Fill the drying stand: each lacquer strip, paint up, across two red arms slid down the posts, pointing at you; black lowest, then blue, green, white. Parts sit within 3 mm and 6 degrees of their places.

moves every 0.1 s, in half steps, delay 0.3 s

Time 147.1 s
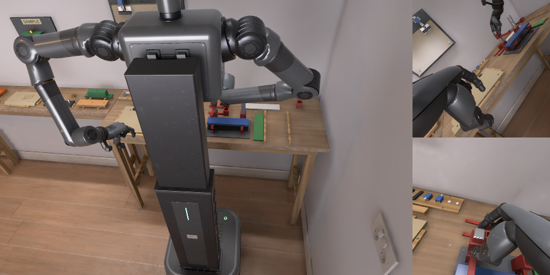C543 R497709537461592508536507593014t517523623i525563624m506545564r486543556e578639459 L395708472511595528449530419032t517487623i526421625m506456575r487460567e343597474

R501516498
R503508499
hold
hold
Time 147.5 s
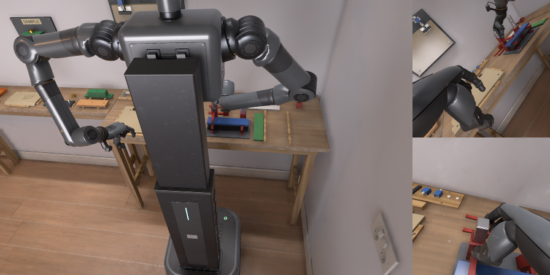C543 R497716537461592509536507593014t516524623i525563624m506545564r486543556e575641458 L395708472511595528449530419032t517487623i526421625m506456575r487460567e343597474

R503502499t503517496i498483494
Rt501506499i499494498
Rt500499500i500501500
Rt500499500i500501500
Rt500498500i500501500
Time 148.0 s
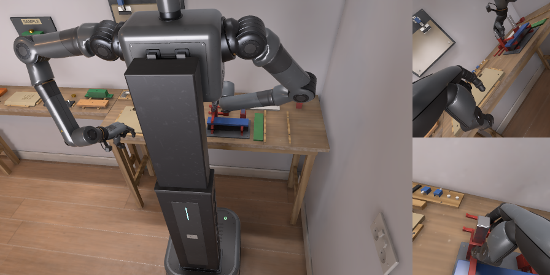C543 R497717537461592509536507593014t516523623i525563625m506545564r486543556e575642458 L395708472511595528449530419032t517487623i526421625m506456575r487460567e343597474

R500500500t500498500i500502500
Rt500495500i501507500m500500502r500499502
R500498500t500491500i501514500m500499505r500499505
R505484498t500489500i501516500m500500506r500499505
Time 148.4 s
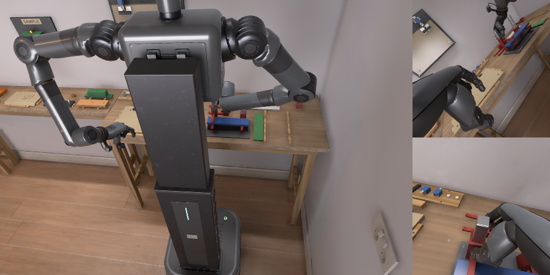C543 R497717537461592508536507593017t516521623i525565625m506545564r486543556e575642458 L395708472511595528449530419032t517487623i526421625m506456575r487460567e343597474

R512468497t500493500i501511500m500500506r500499505
R521450497m500500506r500499505
R533436496500504500500i500501500r500499504
R555428499500516500500r500499503e542450486
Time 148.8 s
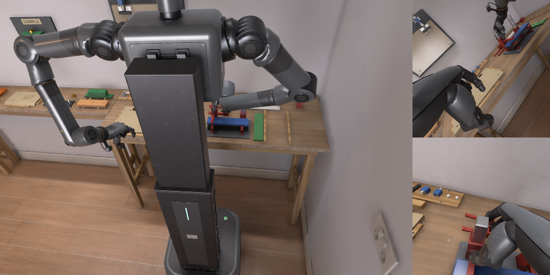C543 R497715536461592508536507593031t516513623i526578625m506544568r487542560e576641458 L395708472511595528449530419032t517487623i526421625m506456575r487460567e343597474

R580430504498526499500m500500501r500499502e544444481
R594440511498536499500m500500501e538448476
R600452513501542498500e530454474
R605466516501548498500e522462477
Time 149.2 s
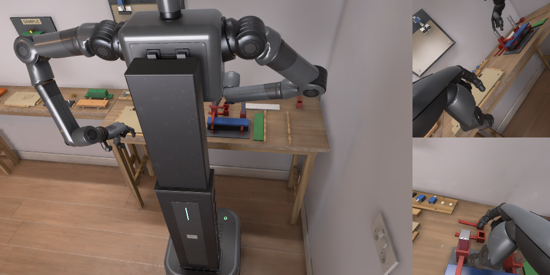C543 R505702536462592511541507591037t516510623i527583625m506544574r487541565e583633455 L395708472511595528449530419032t517487623i526421625m506456575r487460567e343597475

R608482515500550500500e516470481
R610500516500550500500e508482482
R611518518499550497500e503494488
R607532517499548497500e495506496
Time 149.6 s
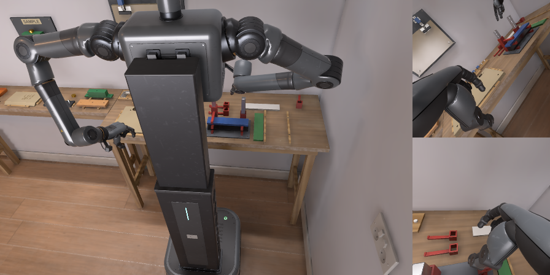C543 R530691539468592523570507571037t516510623i527583625m506544575r487540567e591621449 L395708472511595528449530419032t517487623i526421625m506456575r487460567e343597474

R602540517501548498500e492516498
R601546516501546498500e488524503
R599550515501546498500e485530508
R601552516499546497500e482532514
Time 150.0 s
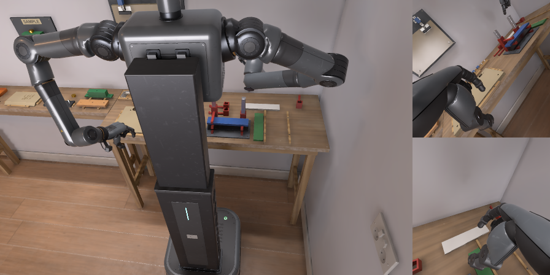C543 R551694543477592532589507545037t516510623i527583625m506544575r487540567e591620447 L395707472511595528449530419032t517487623i526421625m506456575r487460567e343597474

R600552518499546497500e479534521
R598552517501546498500e477536527
R596552516501546498500e476536533
R590550515498542499500
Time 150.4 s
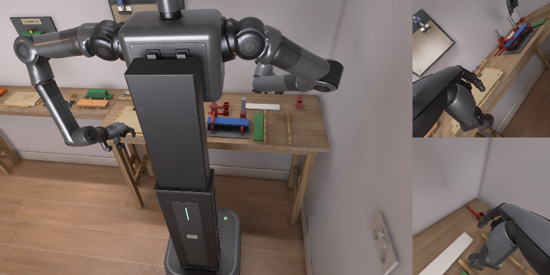C543 R577706547491592538600506507037t516510623i527583625m506544575r487540567e587628450 L395707472511595528449530419032t517487623i526421625m506456575r487460567e343597474

R584544515498538499500
R569536512501532498500
R555530510501526498500
R539522507501518498500
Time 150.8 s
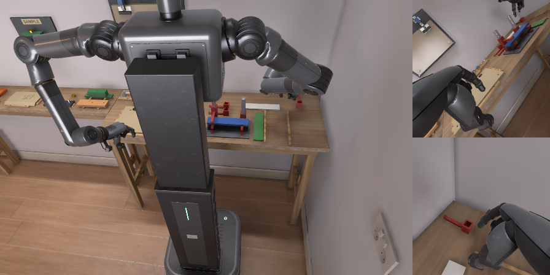C543 R598718550504592538596506474037t516510623i527583625m506544575r487540567e581635458 L395707472510595528449530419032t517487623i526421625m506456575r487460567e343597474

R524512505501512498500
R513506501
R502502501498502499500
hold
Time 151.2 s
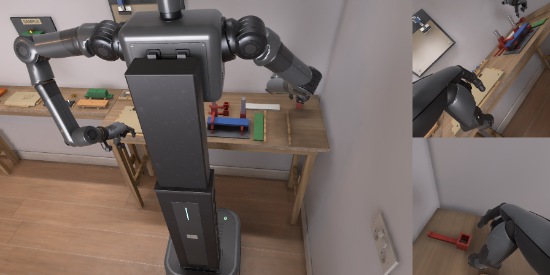C543 R608723551511592537591506459037t516510623i527583625m506544575r487540567e578638463 L395707472510595528449530419032t517487623i526421625m506456575r487460567e343597474

R500498500500500500500
R502502501t501502500i500497500
R504518511t501505500i500495500
R506536520500502500500
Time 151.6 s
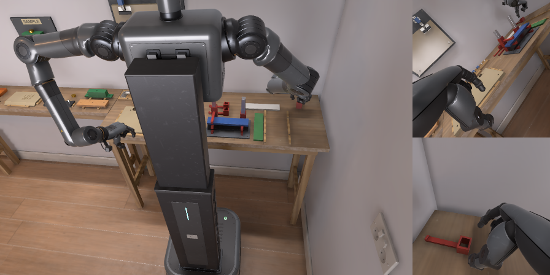C543 R610724552513592536590505456037t516510623i527583625m506544575r487540567e577639465 L395708472511595528449530419032t517487623i526421625m506456575r487460567e343597474

R507546523t500504500i500495500
R507546523500502500500t500503500i500495500
R505536518t500503500i500495500
R502524510t500503500i500495500
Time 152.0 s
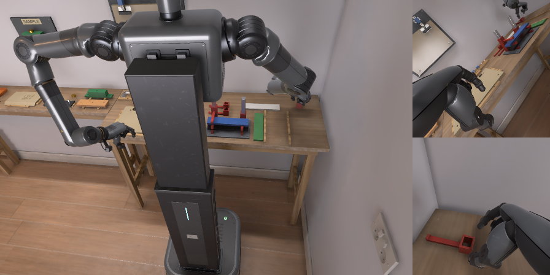C543 R611728554513592536589505455031t517513623i526579625m506544575r487540567e574641469 L395707472511595528449530419032t517487623i526421625m506456575r487460567e343597474

R501510503t500504500i500495500
Rt500504500i500495500
Rt500504500i500495500
Rt500504500i500495500
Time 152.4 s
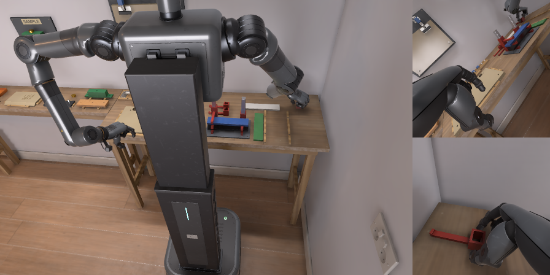C543 R612736558513592536589505455024t517517623i526572625m506544575r487540567e566643477 L395708472511595528449530419032t517487623i526421625m506456575r487460567e343597474

Rt500504500i500495500
Rt500504500i500495500
Rt500502500i500496499
Rt501511498i499488496m500500498r500500498
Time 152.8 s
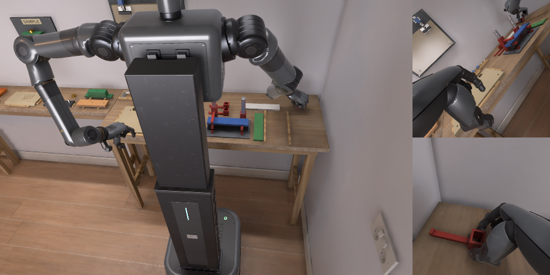C543 R612736558513592536589505455017t517521623i525567625m506544575r487540567e566643477 L395707472510595528449530419032t517487623i526421625m506456575r487460567e343597474

Rt502520495i499481492m500500497r500500497
Rt502524493i498479491
Rt503524493i498478491m500500497r500500497
Ri498479492m500500497r500500497
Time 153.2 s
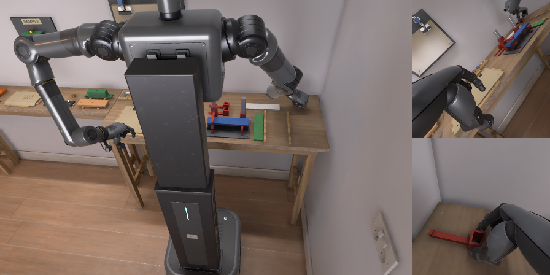C543 R612736558513592536589505455015t517522624i525564625m506544575r487540566e566643477 L395708472511595528449530419032t517487623i526421625m506456575r487460567e343597474

R500498500m500500497r500500497
R500484500m500500497r500500497e517490492
R499468497500496500500
R492456485500484500500t506522494i498478491m500500497r500501497
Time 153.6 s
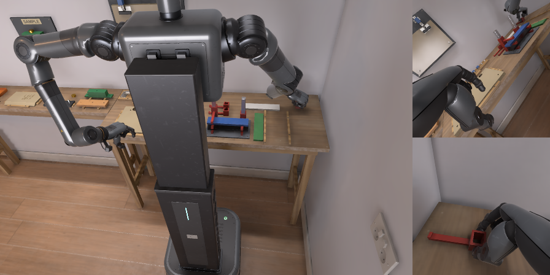C543 R612736558513592536589505455013t514524623i525563624m506544570r487540562e566643477 L395708472511595528449530419032t517487623i526421625m506456575r487460567e343597474

R480450471500468500500
R471456458500454500500t507522494m500500497
R463466452501444503500m500500497r500501499e561448412
R458474452501440503500e553440423
